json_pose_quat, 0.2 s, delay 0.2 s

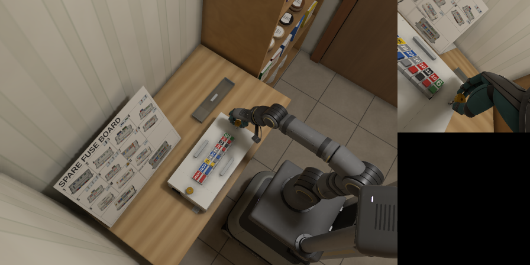R 403 -27 103, 1 -1 -100, 100 -1 1, 17, tips 13 23 104, 20 52 105, 5 54 105. Base. Camera 252 487 1290, 19 -31 -93, -81 -58 3
{"arm": {"position": [0.403, -0.027, 0.103], "rotation": [0.006, 0.711, 0.703, -0.001], "gripper": 0.017, "thumb": [0.013, 0.023, 0.104], "index": [0.020, 0.052, 0.105], "middle": [0.005, 0.054, 0.105]}, "base": [0.000, 0.000, 0.000]}

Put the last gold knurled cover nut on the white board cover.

{"arm": {"position": [0.402, -0.025, 0.099], "rotation": [0.003, 0.708, 0.706, -0.001], "gripper": 0.002, "thumb": [0.013, 0.035, 0.101], "index": [0.019, 0.047, 0.103], "middle": [0.005, 0.048, 0.103]}}
